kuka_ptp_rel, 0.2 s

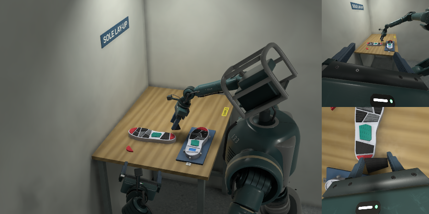R joints 91 82 -111 82 -77 46 -22, 481 -530 78, 42 12 -90, 27 -96 -1, 65. L joints 23 45 5 109 -55 75 -66, 427 207 341, 18 -98 -7, -94 -15 -31, 110. Torso joints 413. Base. Camera 82 1214 1179, 23 -84 -49, -97 -24 -4

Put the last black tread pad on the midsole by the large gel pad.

R: PTP_REL {A1 -0.01, A2 0.07, A3 0.00, A4 0.02, A5 0.06, A6 -0.02, A7 -0.09}
R: GRIP(61.8)
L: PTP_REL {A1 -0.02, A2 0.02, A3 0.02, A4 0.14, A5 -0.02, A6 -0.06, A7 0.08}
SET_base({forward 18.4, left 28.3, turn_left -1.31})
